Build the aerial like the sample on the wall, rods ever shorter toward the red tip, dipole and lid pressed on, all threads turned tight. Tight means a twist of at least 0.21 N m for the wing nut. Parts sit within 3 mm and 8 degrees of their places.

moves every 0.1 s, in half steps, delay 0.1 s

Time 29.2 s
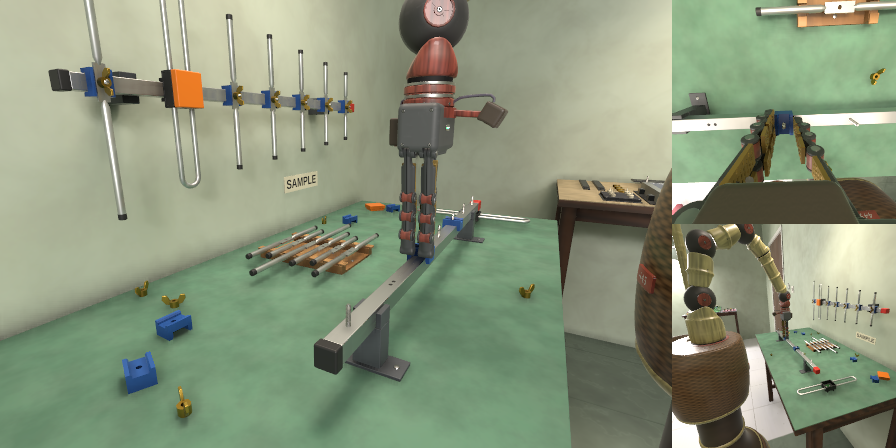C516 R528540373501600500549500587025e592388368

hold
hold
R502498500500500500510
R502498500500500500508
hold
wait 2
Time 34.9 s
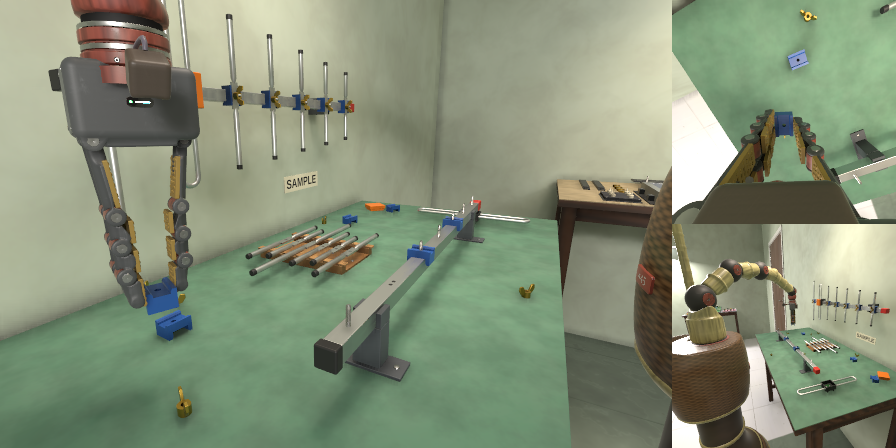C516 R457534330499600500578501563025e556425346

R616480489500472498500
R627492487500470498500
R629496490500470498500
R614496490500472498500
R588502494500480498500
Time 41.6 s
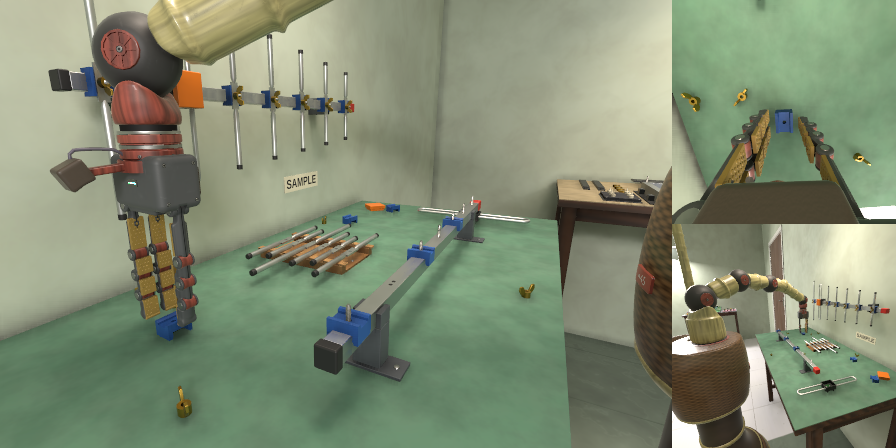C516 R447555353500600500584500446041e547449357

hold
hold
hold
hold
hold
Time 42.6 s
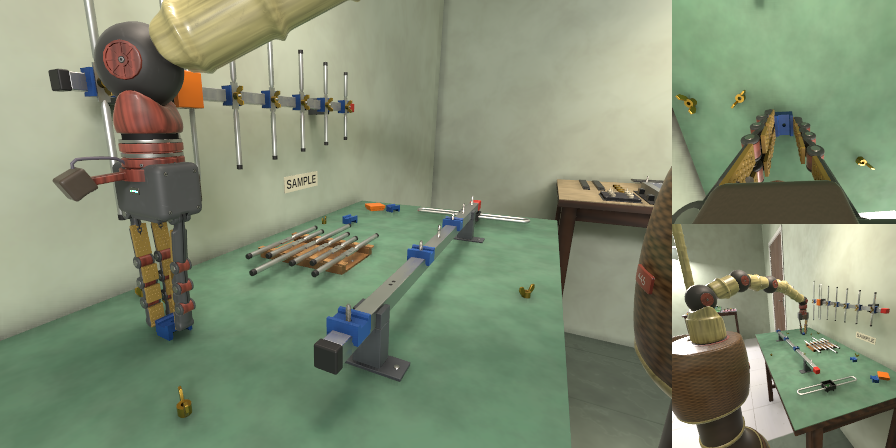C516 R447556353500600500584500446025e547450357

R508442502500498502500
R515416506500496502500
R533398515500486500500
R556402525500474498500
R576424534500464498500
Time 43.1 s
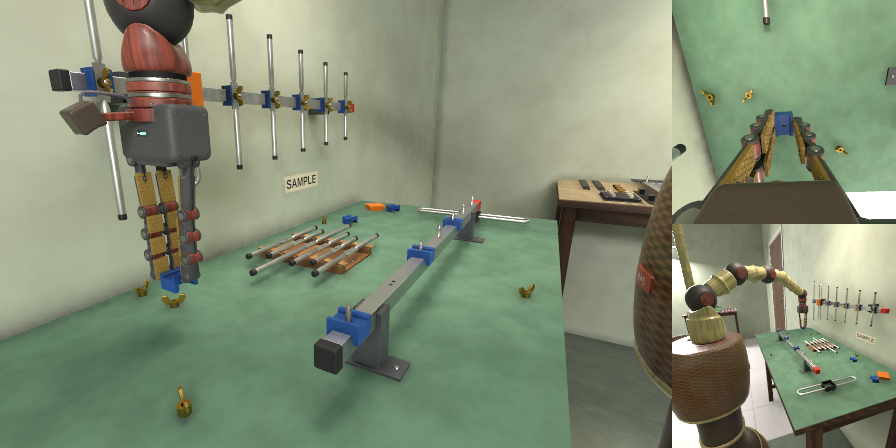C516 R452539355499600500588501452025e551434358

R592450542500456498500
R607472550500448498500
R616484555500440498500
R625494559500438498500
R629498560501436496500
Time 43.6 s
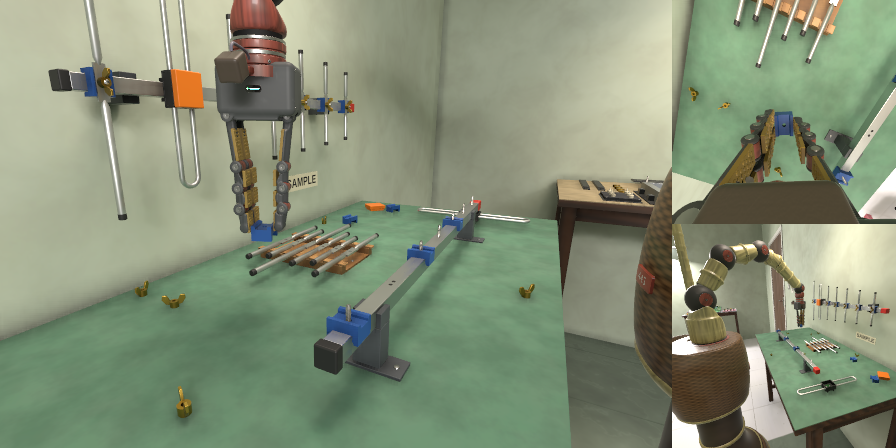C516 R478529367499600500600501497025e567406364

R629496560501436496500
R627496559500436498500
R627498559500436498500
R627498559502436499500
R625498559502438499500
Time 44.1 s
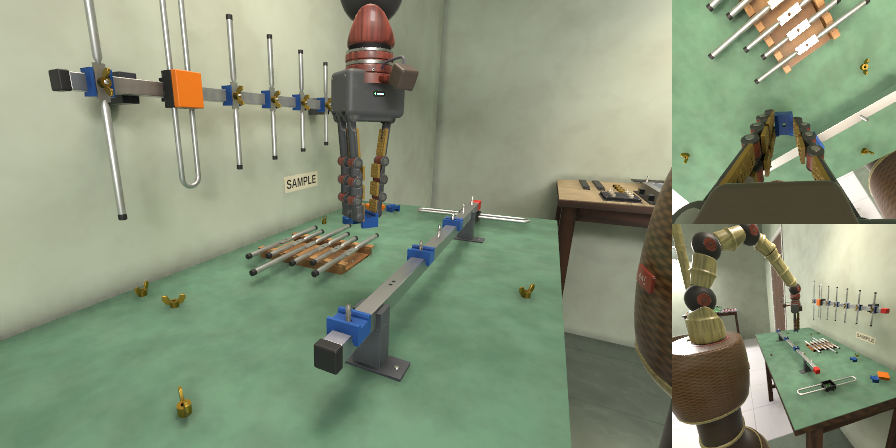C516 R512529383499600499585501553025e587389371

R621498558501440496500
R607500550501446496500
R579502539502460499500
R549508525502474499500
R524514512
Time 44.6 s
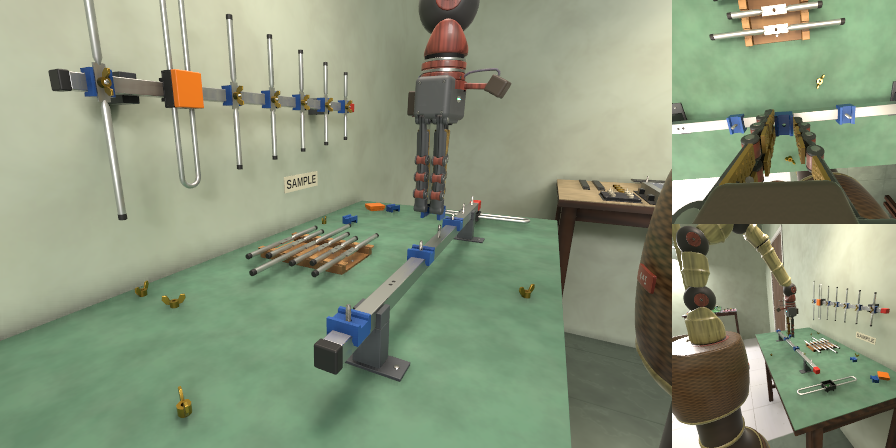C516 R538530395499600500553501585025e603381377

R507518504500496498500
hold
hold
hold
hold
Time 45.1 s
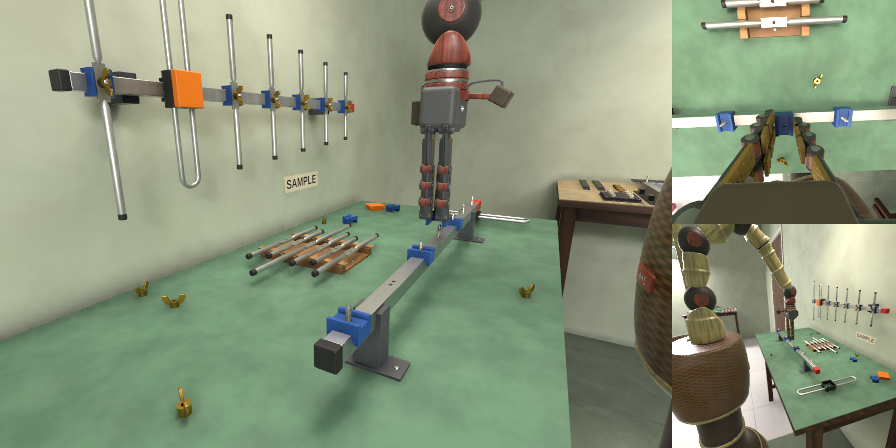C516 R539533396500600500549500587025e603382378

R504498501
R504498499
R507500498
R507502498
R506506500
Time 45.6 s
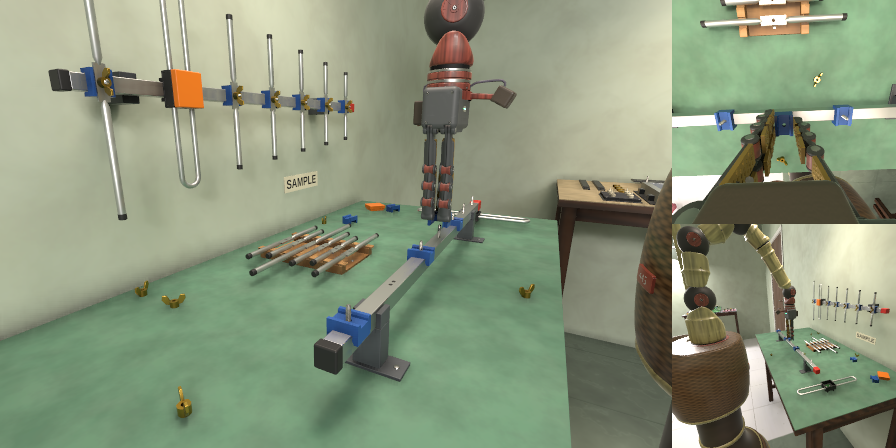C516 R540534395500600500550500587025e603381377

R504508501
R502508500
R502506500
R502508500
R504512501
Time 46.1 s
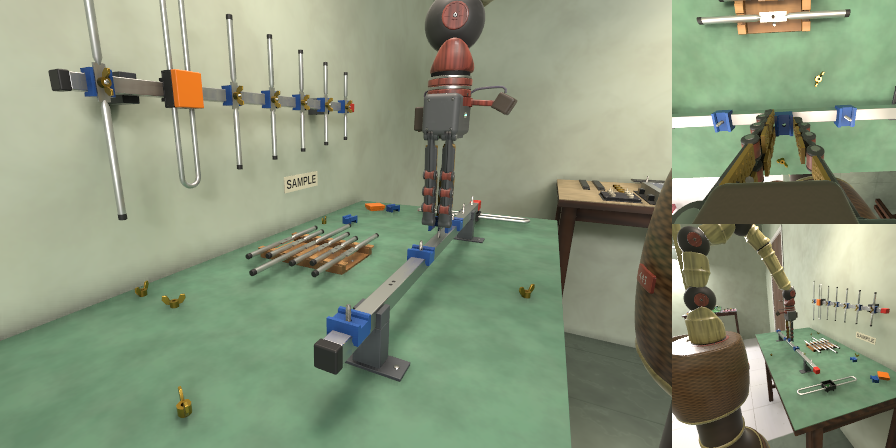C516 R540536395500600500550500587025e602383378

R504512501
R504508501
R504508501
R504508501
R504508501
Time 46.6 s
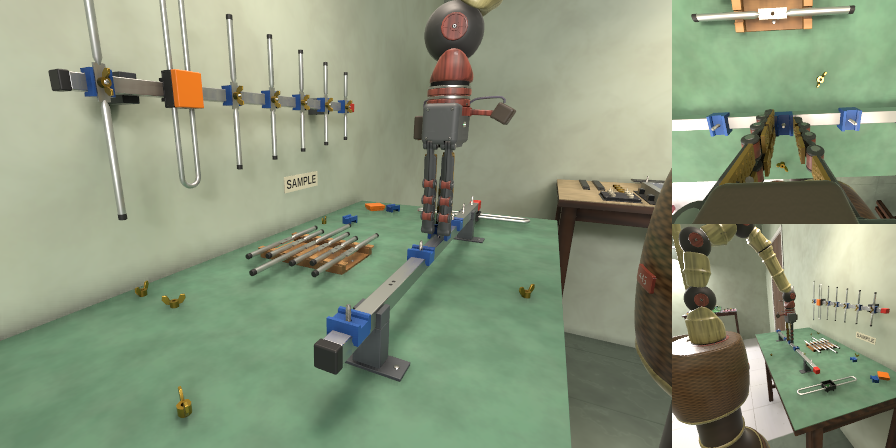C516 R540539395500600500550500587025e600384378

R504506501
R504504501
hold
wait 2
R504496501500500500510
R504496501500500500508
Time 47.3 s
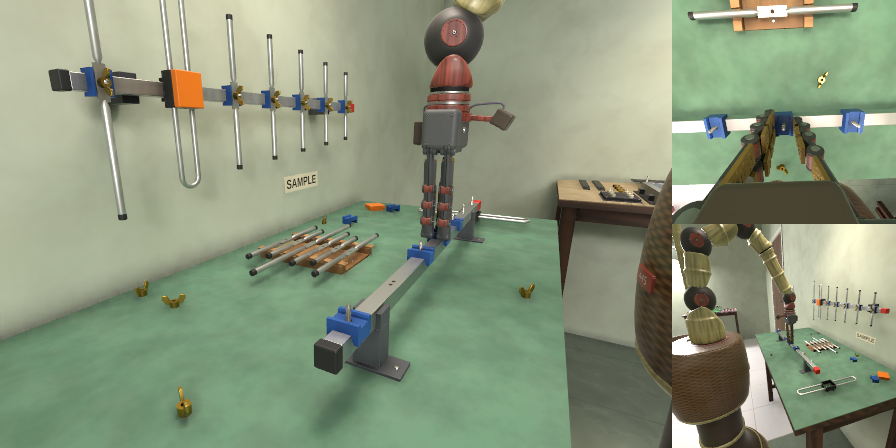C516 R540541395500600500550500587025e599385379

hold
hold
hold
hold
R502492500500500500506
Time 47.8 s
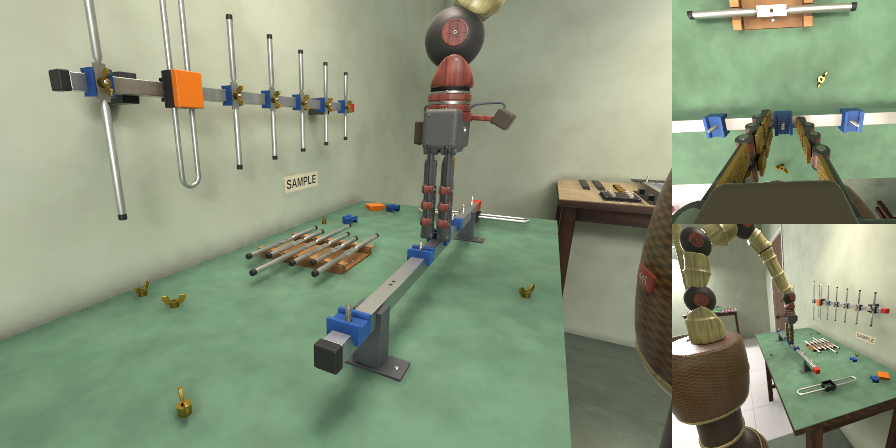C516 R541541395500600500550500587035e599385379

R502482500
R500470508500504500500
R496462522500510500500
R489468545500524502500
R477482575501540502500
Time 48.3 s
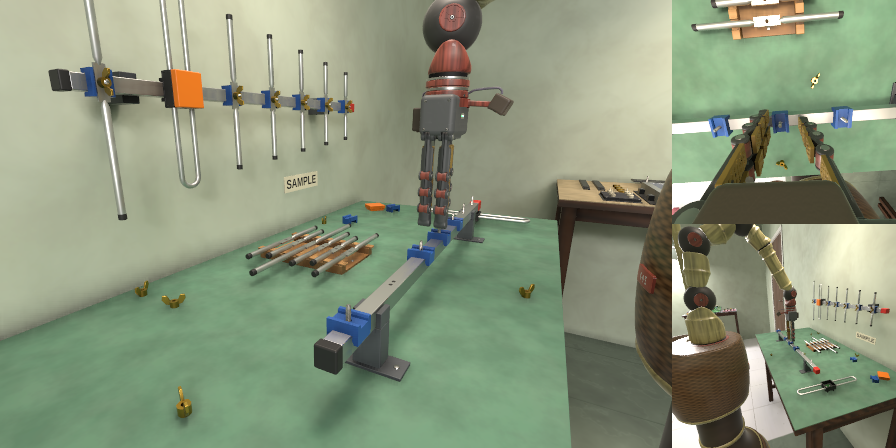C516 R540535398500600500554500584042e602383379

R468494601501554502500
R461498618501564502500
R458496623501568504500
R460496624501570504500
R460496624503570505500
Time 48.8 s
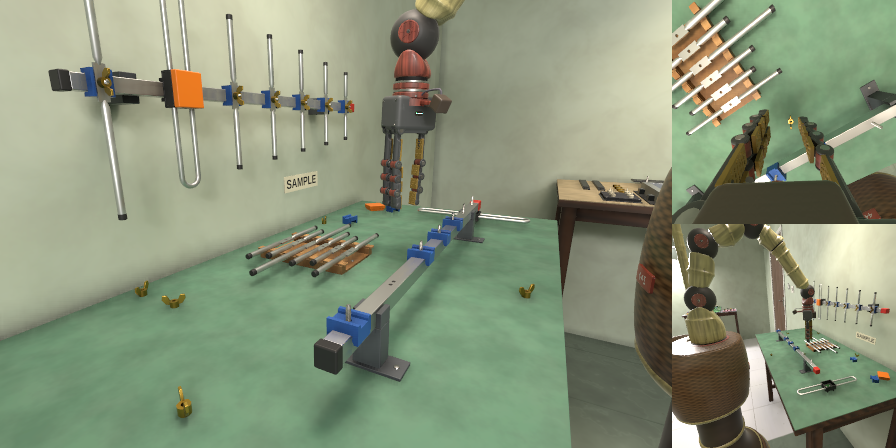C516 R530534427498600501590501544042e597388391

R459500626503570505500
R458508625502570507500
R458518625500570506500
R458528625500568506500
R460538624500568506500
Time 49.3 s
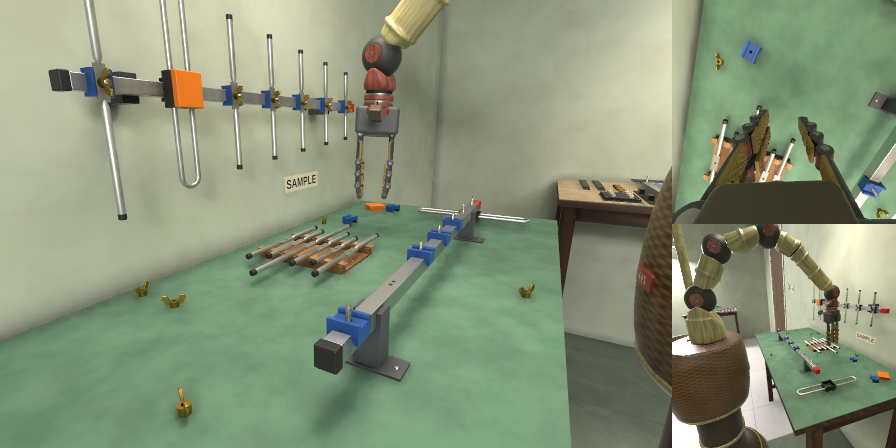C516 R518537460496600503598505481042e589400408

R462542614500564506500
R467542597502554507500
R476538570503540505500
R487530536503524505500
R495518513503510503500
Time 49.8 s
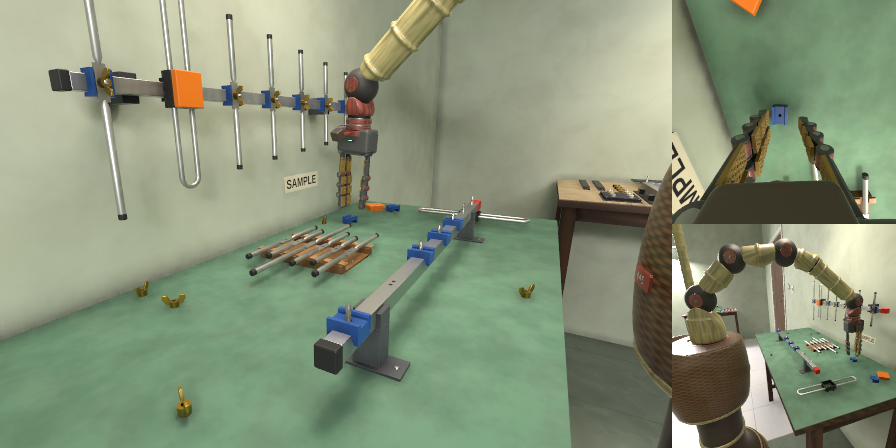C516 R510549486494600504578507438042e582420424

R500508500
R500502498
hold
hold
hold
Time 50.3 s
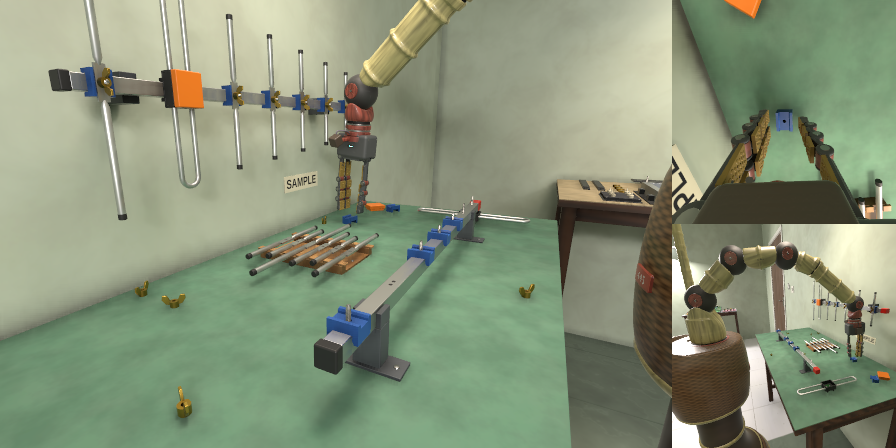C516 R509551487494600506576509436042e581423425

hold
hold
R501496496
R500496494
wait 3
R500498498
R500504498500502502500
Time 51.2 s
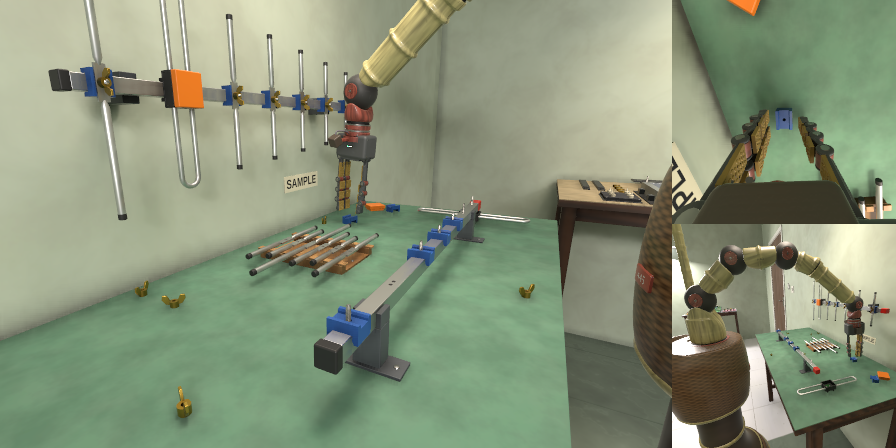C516 R509551486494600506576509436042e581423425

R500514498
R502522499500500500479
R500518498
R501510496
hold
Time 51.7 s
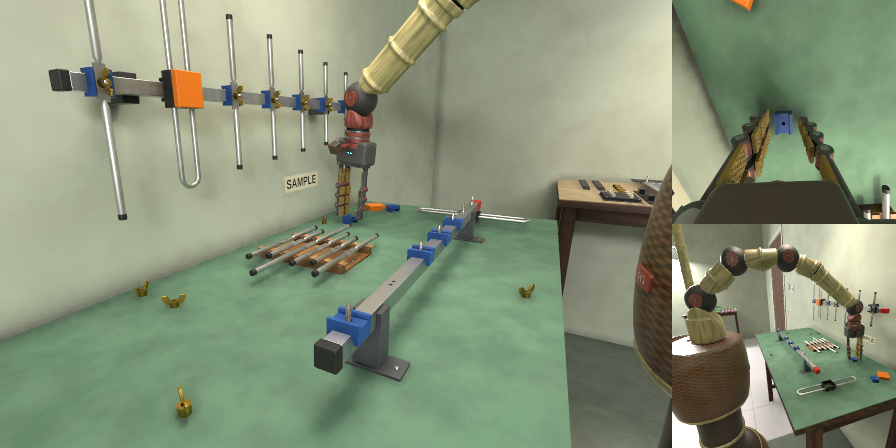C516 R509556486493600505576509436041e580426426

hold
hold
hold
hold
R500488498
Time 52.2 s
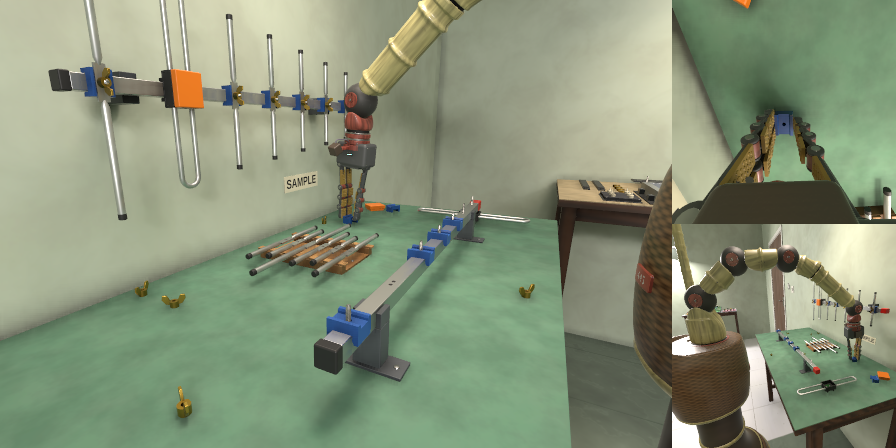C516 R509556486493600506576509436026e580426426

R500474498
R503444497500498500500
R510418492500494500500
R528400478500478498500
R550400459499460496500
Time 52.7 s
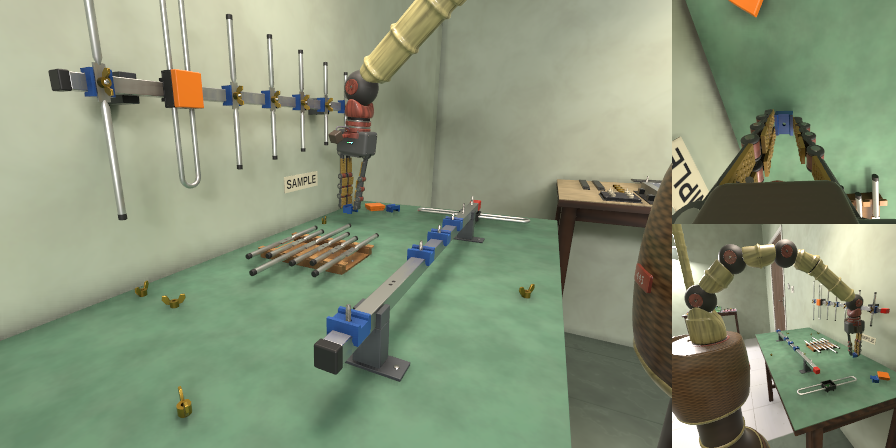C516 R509546486493600506577509437025e583419424

R574422438497438495500
R592448422497420495500
R603476413497410495500
R605490411497406495500
R608500410497404497500
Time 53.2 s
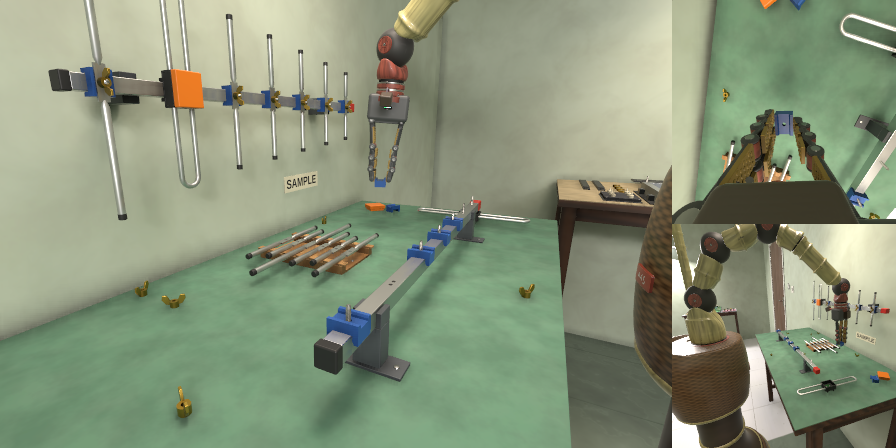C516 R529529470493600501599508491025e597395413

R607500412496404499500
R607500412496406501500
R602500417498412501500
R584502429498426501500
R563504446498442501500
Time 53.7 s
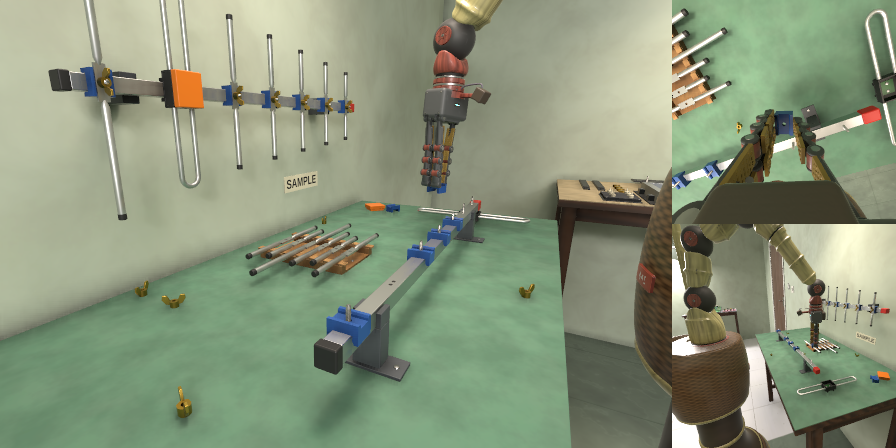C516 R556529447493600494572509569025e613383402

R537510468496466499500
R518516486498484500500
R507514496
R504510499
R502502499
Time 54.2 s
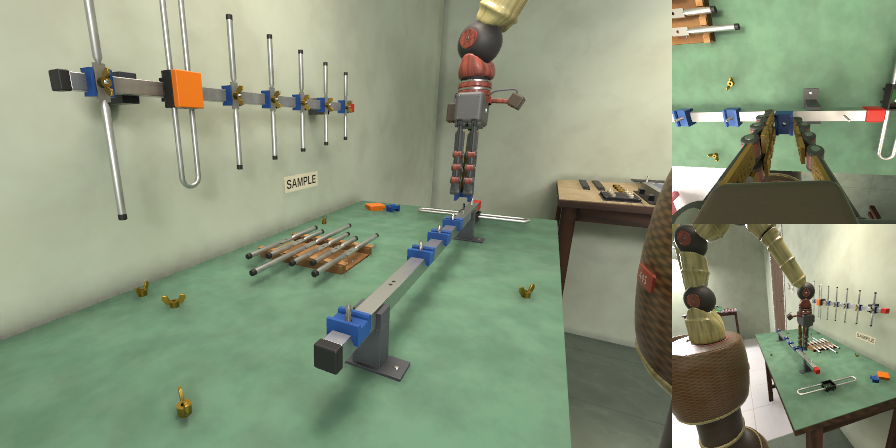C516 R565532439495599491549511586025e617381399

hold
hold
R503498497
R503498495
R503500495
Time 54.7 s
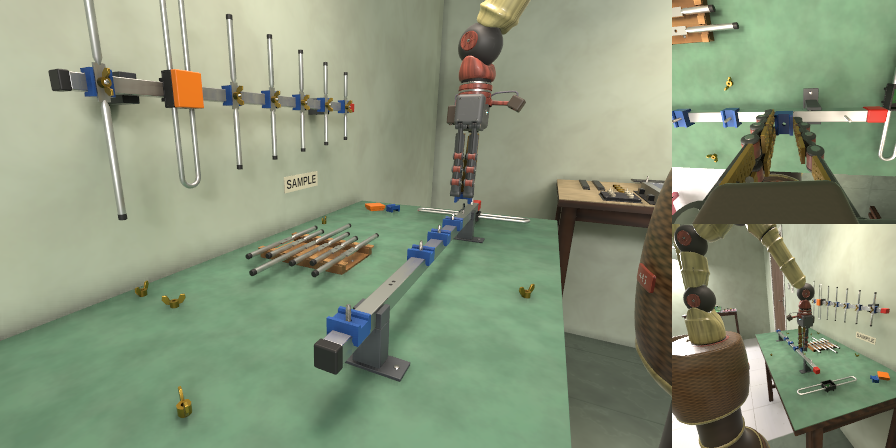C516 R565533439495599491549510586025e617382400

R503504495
R503508497
R502508499
R502508500
R502508500
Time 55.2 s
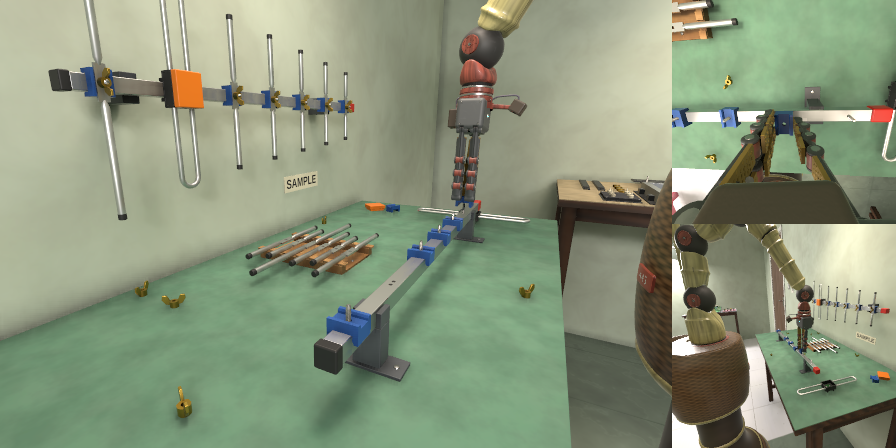C516 R566535438495599491549510586025e616382400

R502508499
R502508499
R502508499
R502508499
R502508499
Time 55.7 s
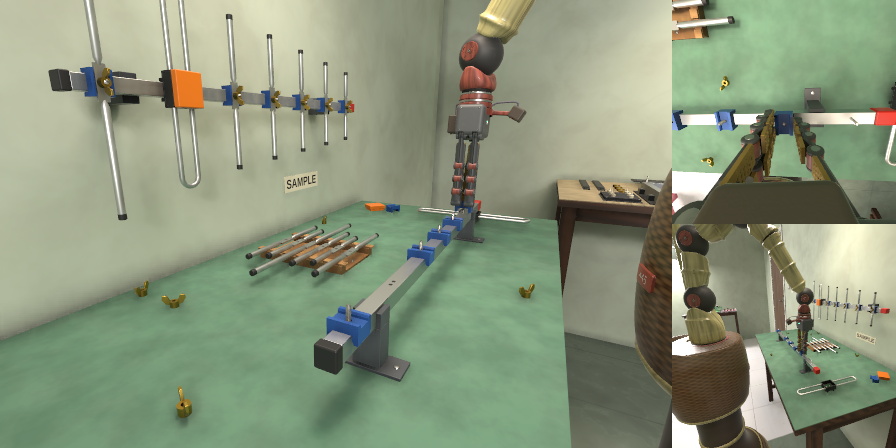C516 R566538438495599491550510586025e615384401

R502508499
R502508499
R502506499
hold
hold
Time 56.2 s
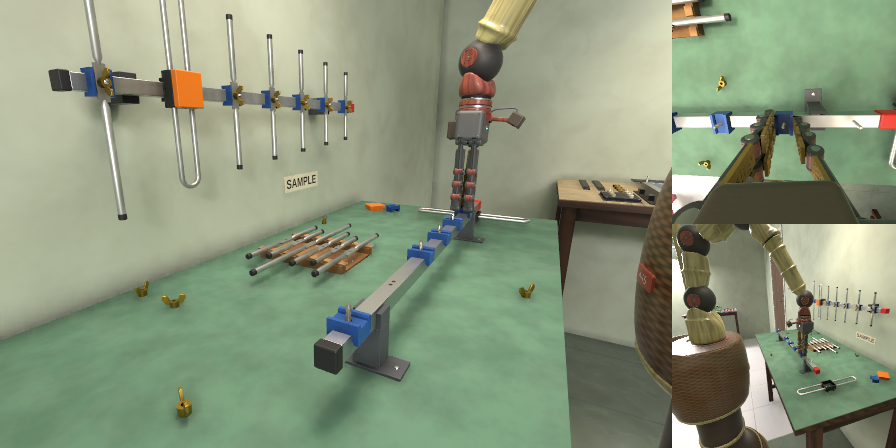C516 R566540438495599491549511586025e614386402

Re485500511
hold
hold
hold
hold
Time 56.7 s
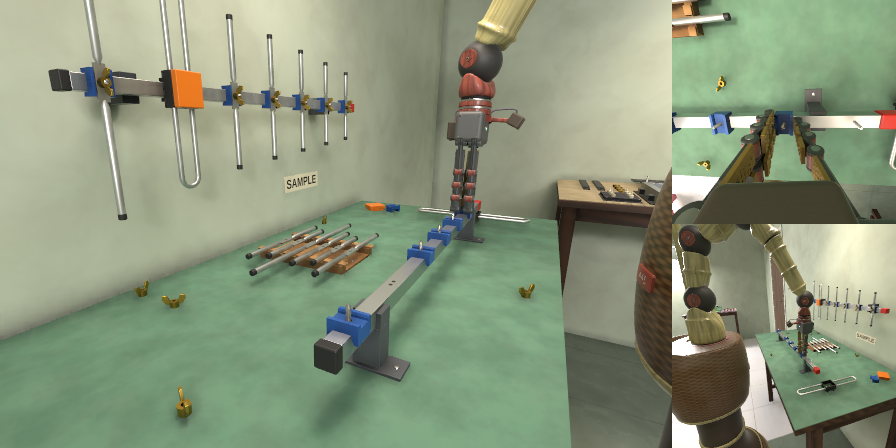C516 R566541438495599491549510586025e613385403

R502498499500500500510
R502498499500500500508
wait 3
R500496498
R500494498500500500508
R500486498
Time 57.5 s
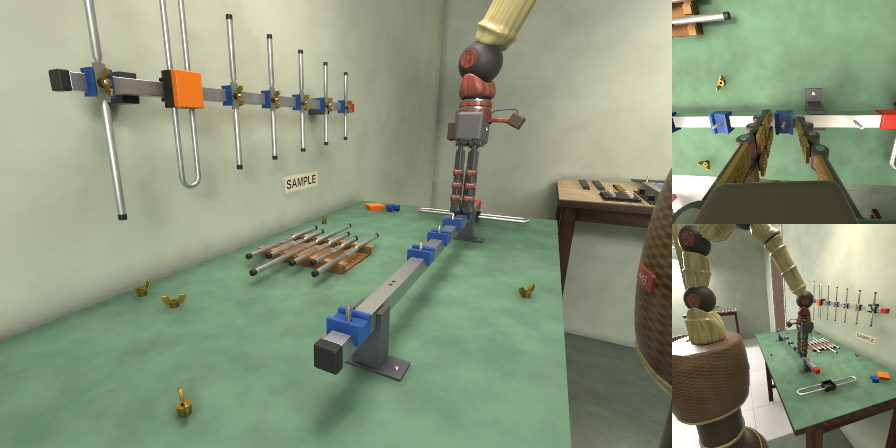C516 R566541438495599491549511586034e613385403

R501474502500502500500
R498464516500512500500
R493464535498526500500
R483476568498548500500
R475490599496568501500
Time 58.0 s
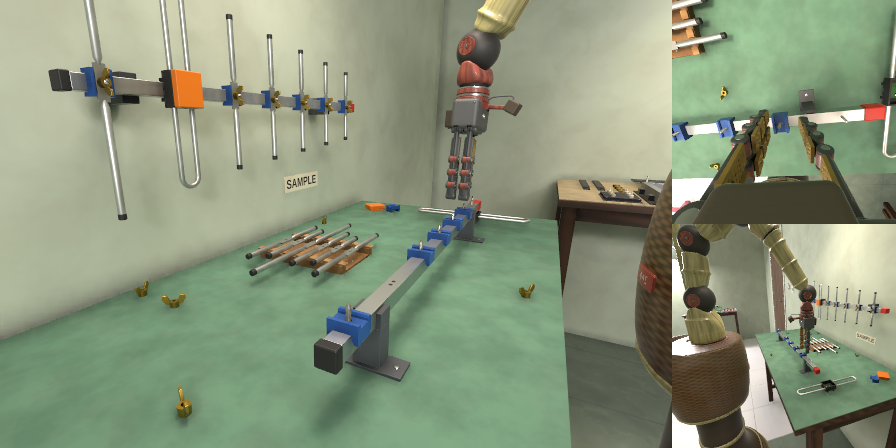C516 R564534443494599491561511579042e615383402

R471498621493582502500
R471498631491590502500
R468498632491592502500
R469500630491592502500
R469508628489594503500
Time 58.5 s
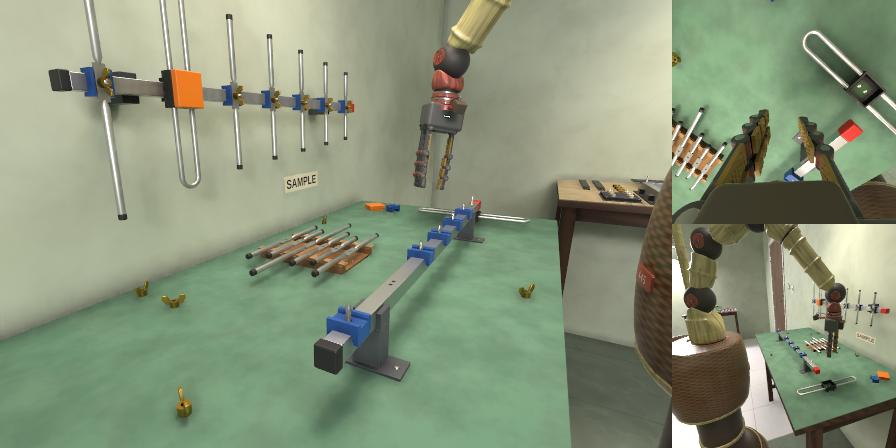C516 R556534477486599491598515512042e612391419

R467516628489594503500
R467530630487592503500
R466540625486588505500
R472546610486578505500
R477544589489564503500
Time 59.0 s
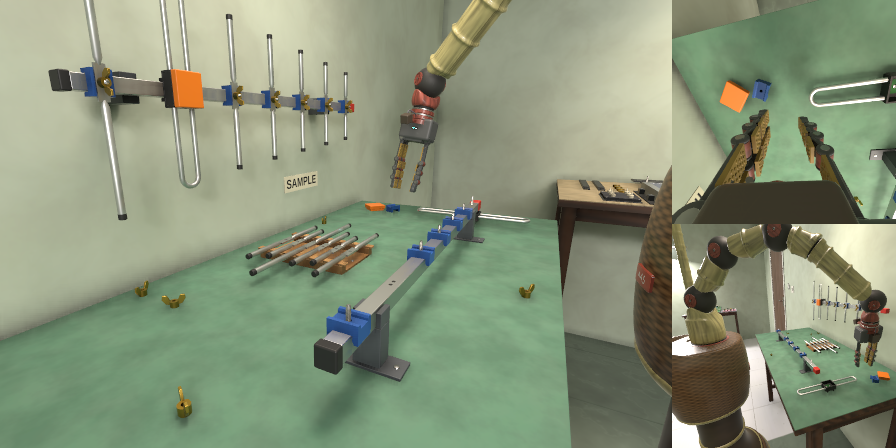C516 R548542511478597492574511433042e608411440

R486536556495542503500
R494526525500522502500
R497512505501508502500
R499504498
hold
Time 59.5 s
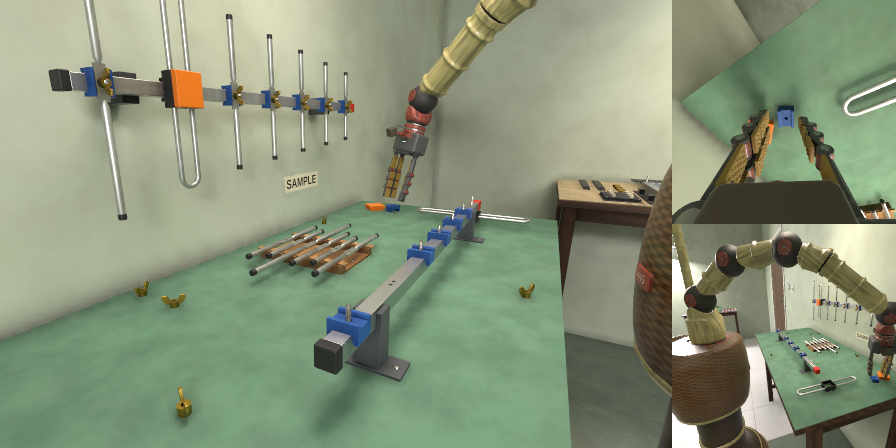C516 R545550522475597494553508415042e606425449

hold
hold
hold
R500500494
R498506491
R496514491
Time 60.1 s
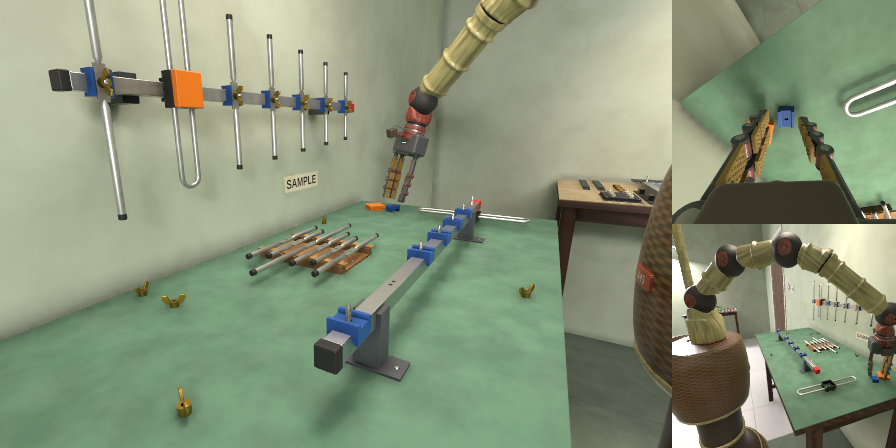C516 R545551522475597494553508416042e606425449

R498520493500502500479
R499516496
R500508498
R500500498
hold
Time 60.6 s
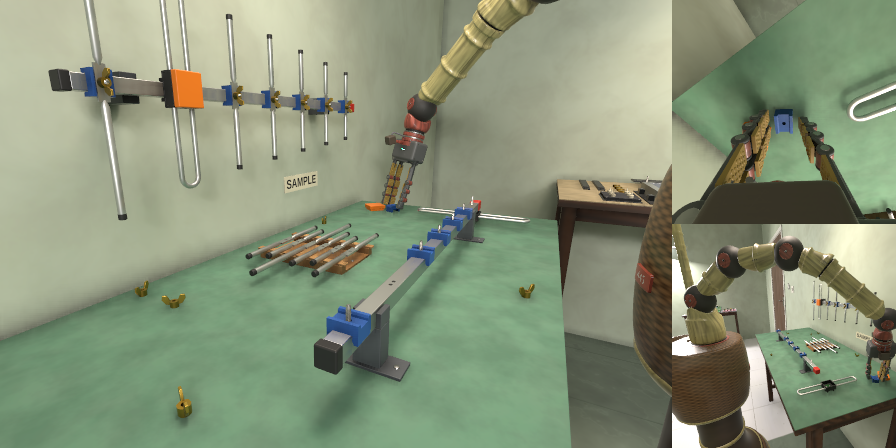C516 R544556521475597494552508415042e605428450

hold
hold
hold
hold
hold
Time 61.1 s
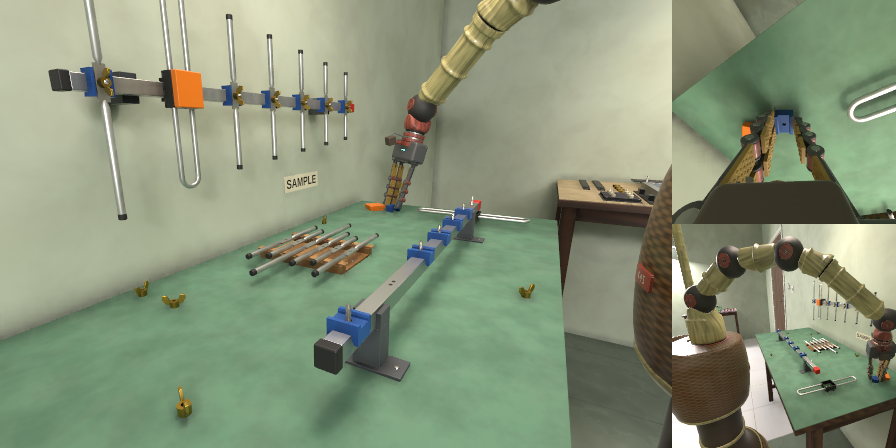C516 R544556521475597494552508415026e605428450

R500494498500500500495
hold
hold
hold
R501488496
R501474496502498500500
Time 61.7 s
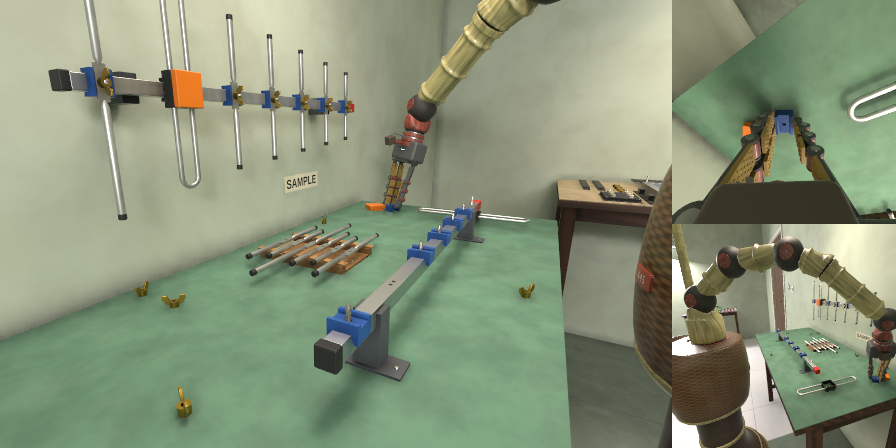C516 R544556521475597494552508415025e605428450

R503444495502496500500
R507416487502490499500
R519398466503470495500
R532400438506444491500
R547422413509420490500
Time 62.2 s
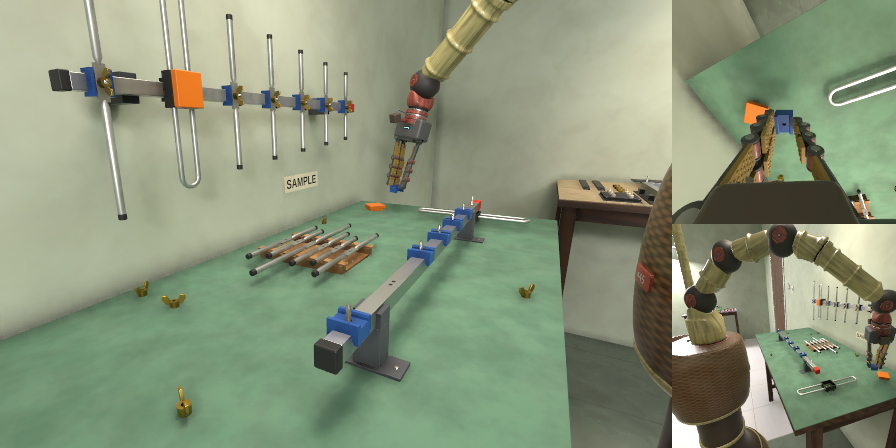C516 R546538517478597493565510425025e607416445

R558450395507400487500
R562476388505392487500
R562492388501388488500
R562500386496388491500
R562500386492388492500
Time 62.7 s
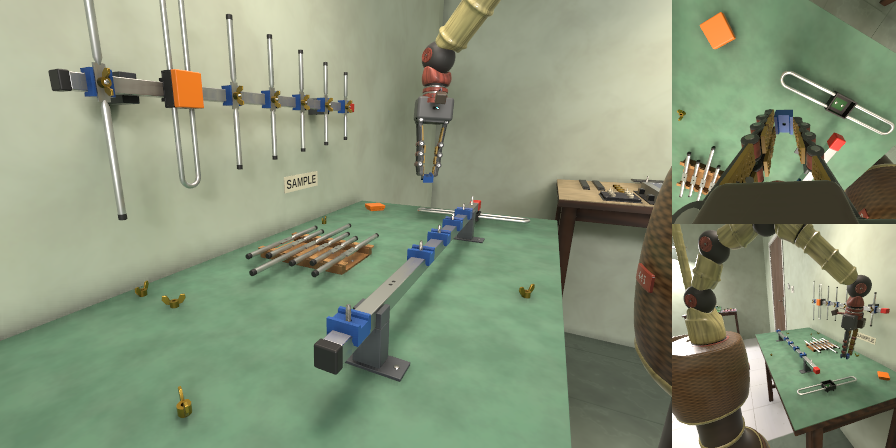C516 R561529489496599487600505508025e611397430

R564498388487390493500
R560498394483396494500
R550500412485416496500
R535506435486438498500
R520514464490466498500
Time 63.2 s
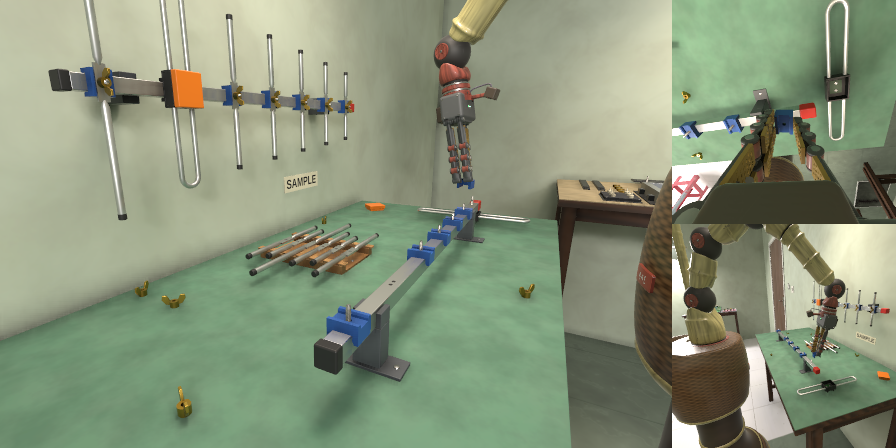C516 R575529464514597481558508581025e612388418

R508520485494486499500
R503514495498496500500
hold
hold
hold
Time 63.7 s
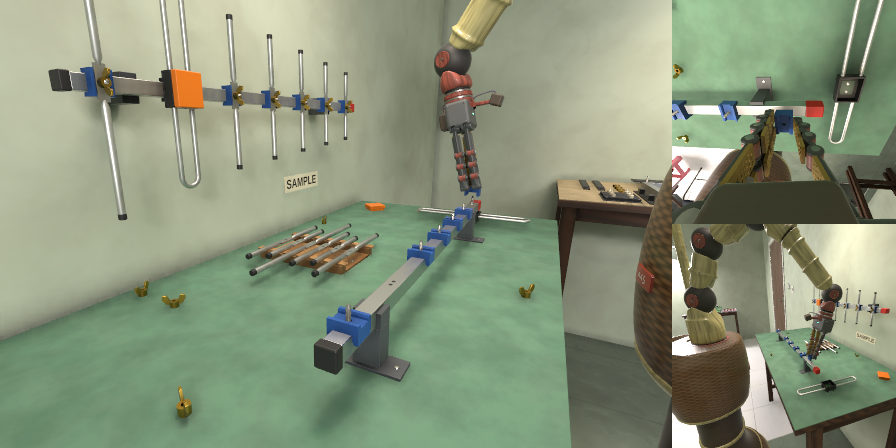C516 R577533461517596479549510587025e611390418

hold
R499498498
R499500496
R501502496
R503506497
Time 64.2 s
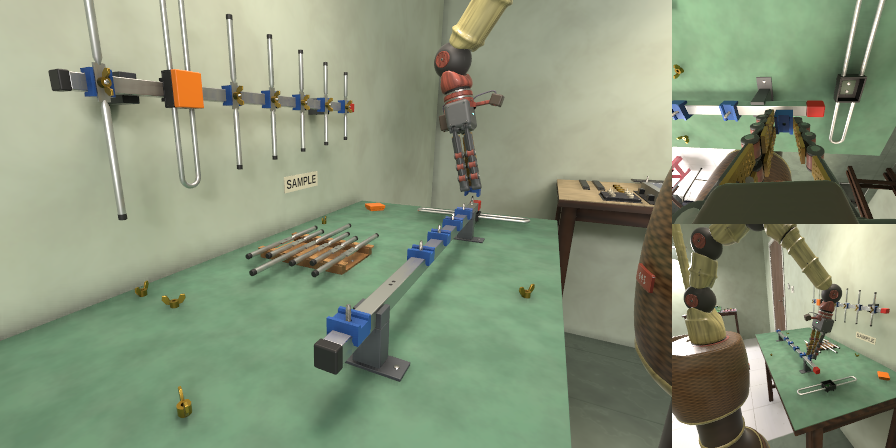C516 R577533461517596479549510586025e611390418

R503508497
R501508496
R500508498502502500500
R500508498
R501508496500500500500
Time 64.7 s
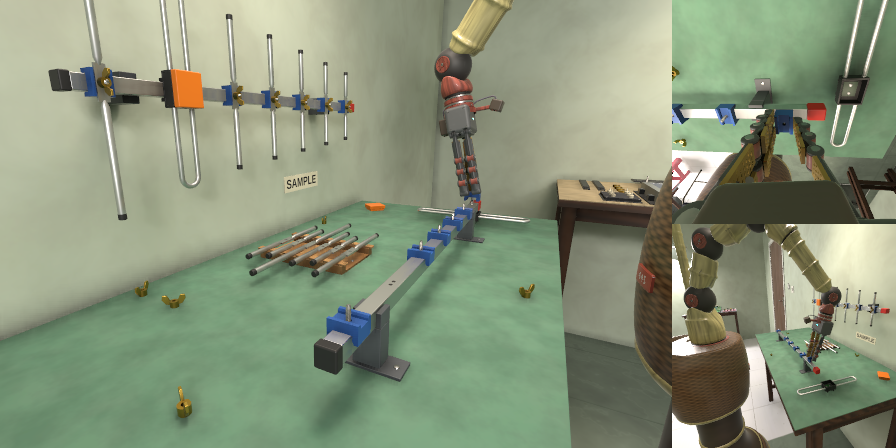C516 R577536461517596479550510586025e610391419

R500506498
R500506498
R500506498
R501508496
R500508498
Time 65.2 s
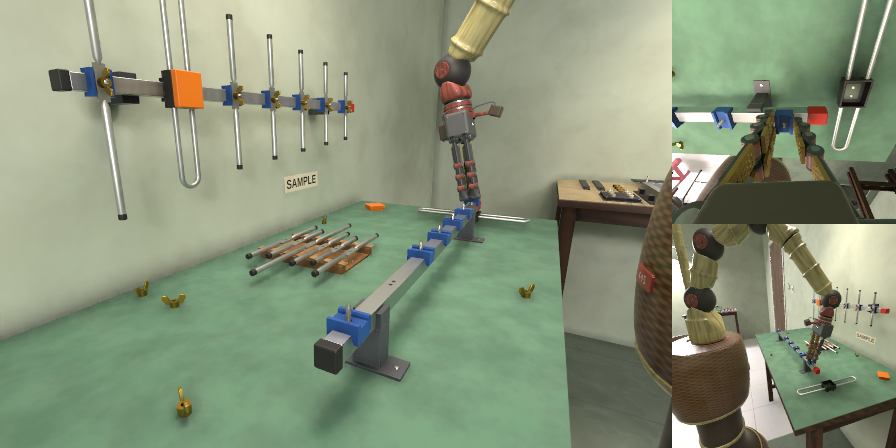C516 R577539461517596479550510586025e609393420

R500506498
hold
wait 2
R500498498500500500510
R500498498500500500508
hold
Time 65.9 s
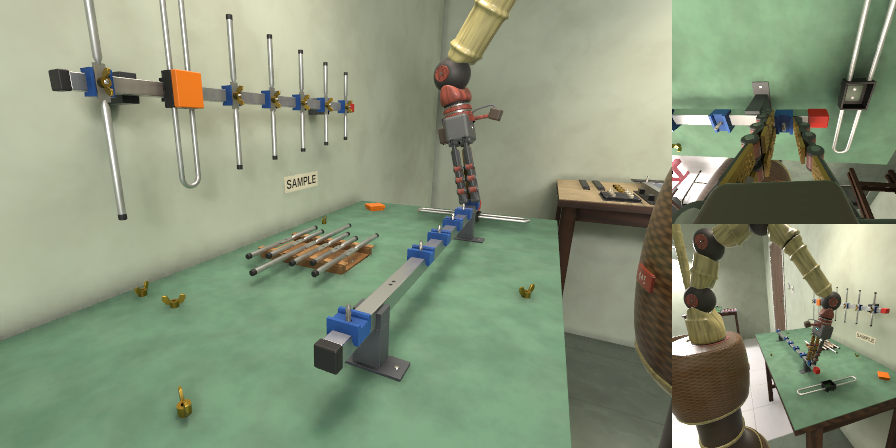C516 R577540461517596479550510586025e609394421

hold
hold
R503496497
R503490497500500500520
R503478497
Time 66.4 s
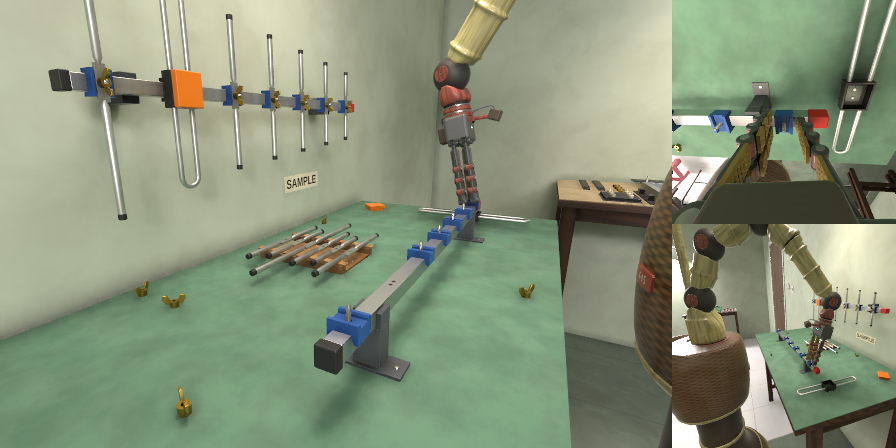C516 R577540461517596479550510586034e609394421

R505464505501500502500
R512450519505500505500
R523452547508502510500
R538472578512502518500
R546502594513502522500
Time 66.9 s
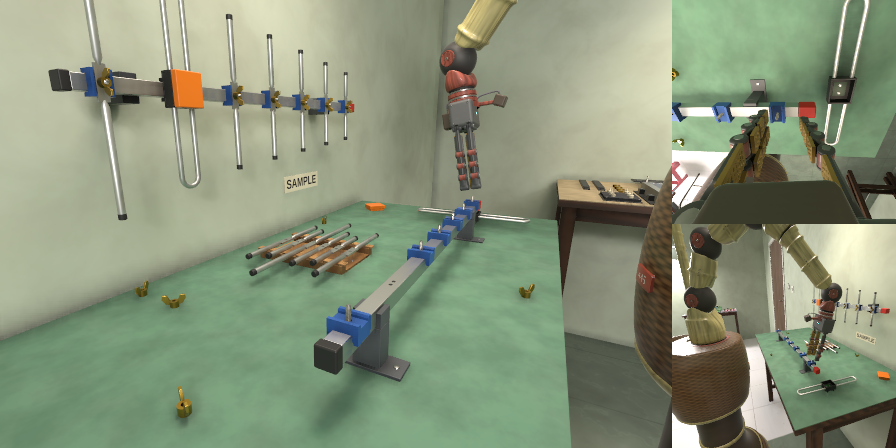C516 R579531466513598482550509586048e614388419

R547526597513502522500
R538550578512500518500
R522572545510500511500
R508570517
R501548502
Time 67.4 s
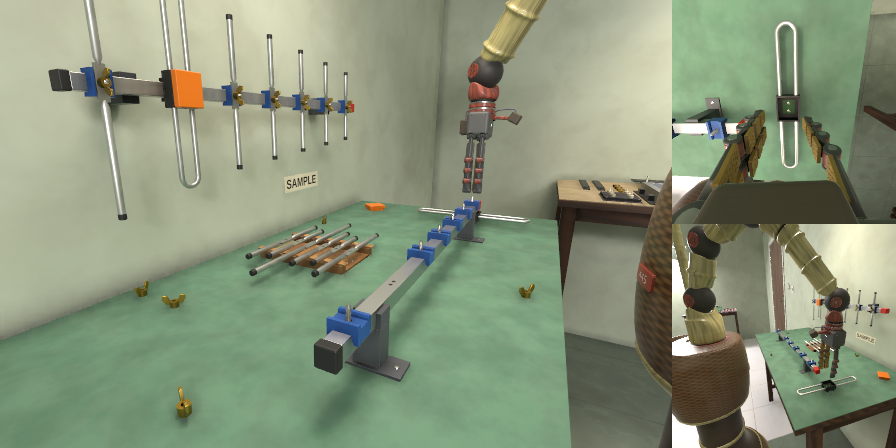C516 R589541487496600491549510587053e623394429

R500522498
hold
hold
R500498498
hold
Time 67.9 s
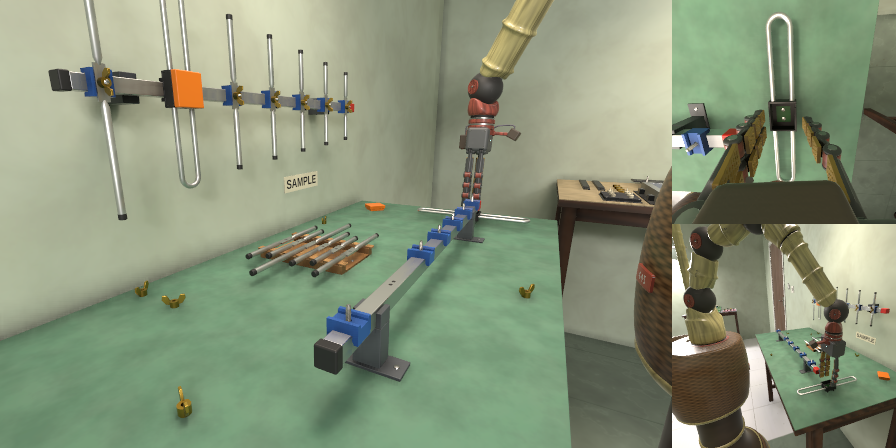C516 R590548488496600492549509587053e622398432

R499502498
R495506497
R493516496
R495530497
R497532495
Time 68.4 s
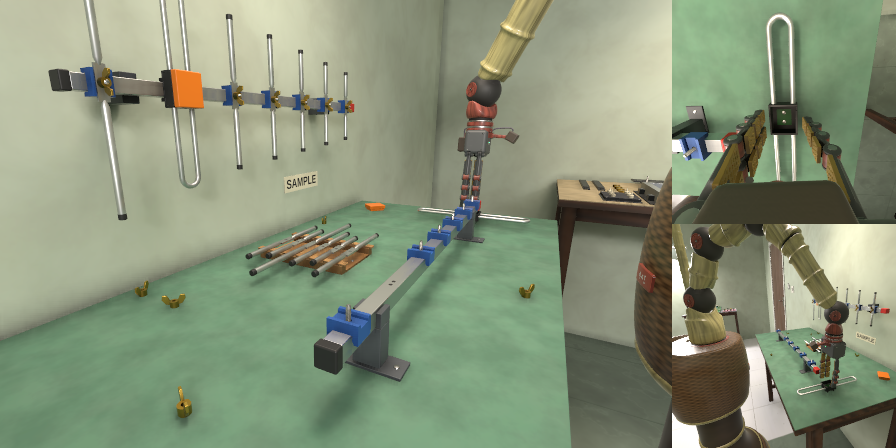C516 R589550488496600492549509587053e621399433

R499522496
R500508498
hold
hold
R501496496502500500481
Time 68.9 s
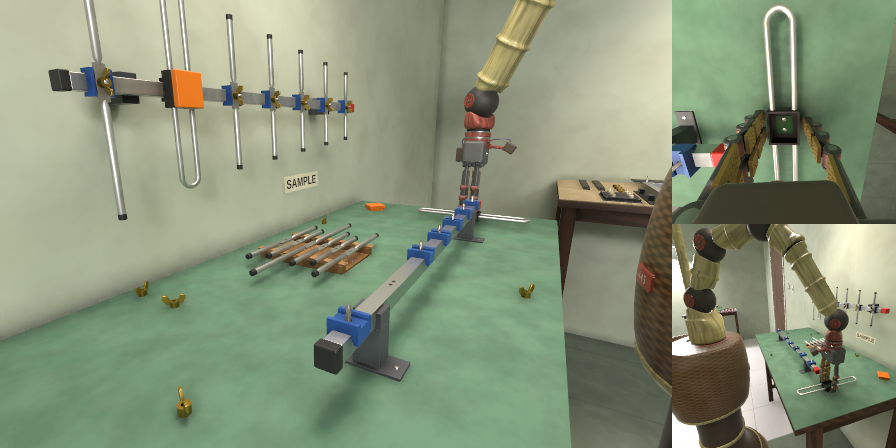C516 R588556487496600492549509587053e619403435

hold
R500496498500500500500
hold
hold
hold
